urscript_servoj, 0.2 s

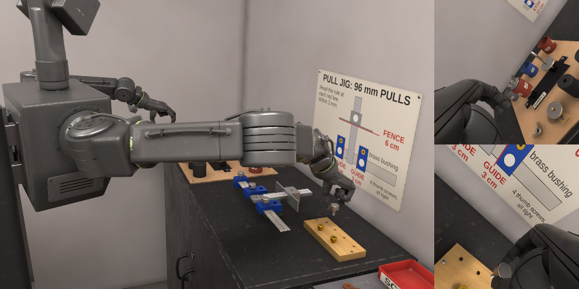R joints 105 51 -122 86 65 -50 67, 631 -337 97, 0 0 -100, 95 -31 0, 8, tips 13 24 104, 13 53 105, 5 38 53, -9 35 47, -18 35 43. L joints 99 90 -104 118 61 -37 18, 513 379 161, 32 12 -94, -90 36 -26, 53, tips 12 -6 105, 20 -72 105, 5 -72 106, -8 -34 56, -18 -33 50. Torso joints 768. Base. Camera -132 -866 561, 55 77 -33, 81 -58 2
servoj([1.8269, 0.8926, -2.1298, 1.4965, 1.1384, -0.8656, 1.1654]) # right
rq_move(228) # right
set_thumb([0.013, 0.024, 0.104]) # right
set_index([0.013, 0.053, 0.105]) # right
set_middle([0.005, 0.038, 0.053]) # right
set_ring([-0.009, 0.035, 0.047]) # right
set_little([-0.018, 0.035, 0.043]) # right
servoj([1.7338, 1.5625, -1.8102, 2.0577, 1.0665, -0.6495, 0.3146]) # left
rq_move(86) # left
set_thumb([0.012, -0.006, 0.105]) # left
set_index([0.020, -0.072, 0.105]) # left
set_middle([0.005, -0.072, 0.106]) # left
set_ring([-0.008, -0.034, 0.056]) # left
set_little([-0.018, -0.033, 0.050]) # left
set_torso([0.768])
set_base([0.000, 0.000, 0.0000])

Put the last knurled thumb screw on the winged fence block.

servoj([1.8333, 0.7549, -2.0852, 1.5324, 1.1249, -0.9776, 1.3083]) # right
rq_move(255) # right
set_thumb([0.014, 0.037, 0.100]) # right
set_index([0.015, 0.040, 0.101]) # right
set_thumb([0.012, -0.006, 0.104]) # left
set_base([0.000, 0.000, -0.0001])
